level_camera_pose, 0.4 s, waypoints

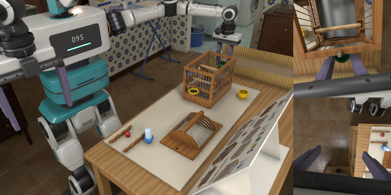R -285 350 481, 0 100 0, 74 0 67, 128. L 375 548 1122, 0 100 0, -77 0 64, 44. Base. Camera 670, -3 55 83, 100 5 0
R429588370500600500574500567128 L594637531500600500423500564044 B500500500

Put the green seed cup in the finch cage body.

L594639531500600500423500564058
